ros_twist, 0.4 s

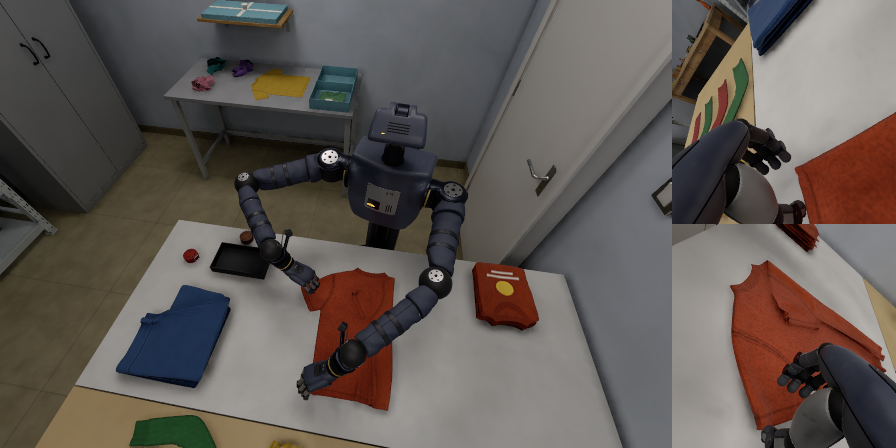R 438 -170 853, 0 0 -100, -10 100 0, 46, tips 15 16 124, 21 77 125, 4 77 126, -12 78 122, -27 79 109. L 737 19 851, 20 11 -97, -45 89 1, 44, tips 15 -17 124, 21 -76 125, 4 -76 125, -13 -77 122, -27 -79 109. Base. Camera 918 142 1908, -58 -24 -78, -39 92 2

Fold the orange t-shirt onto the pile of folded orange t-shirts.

right_twist: {linear: {x: 0.003, y: -0.009, z: -0.004}, angular: {x: 0.00, y: 0.00, z: 0.04}}
right_gripper: {position: 0.046}
right_thumb: {thumb_x: 0.000, thumb_y: 0.000, thumb_z: 0.000}
right_index: {index_x: 0.000, index_y: 0.000, index_z: 0.000}
right_middle: {middle_x: 0.000, middle_y: 0.000, middle_z: 0.000}
right_ring: {ring_x: 0.000, ring_y: 0.000, ring_z: 0.000}
right_little: {little_x: 0.000, little_y: 0.000, little_z: 0.000}
left_twist: {linear: {x: 0.003, y: -0.010, z: -0.006}, angular: {x: 0.00, y: 0.00, z: 0.00}}
left_gripper: {position: 0.044}
left_thumb: {thumb_x: 0.000, thumb_y: 0.000, thumb_z: 0.000}
left_index: {index_x: 0.000, index_y: 0.000, index_z: 0.000}
left_middle: {middle_x: 0.000, middle_y: 0.000, middle_z: 0.000}
left_ring: {ring_x: 0.000, ring_y: 0.000, ring_z: 0.000}
left_little: {little_x: 0.000, little_y: 0.000, little_z: 0.000}
cmd_vel: {linear: {x: 0.000, y: 0.000}, angular: {z: 0.000}}
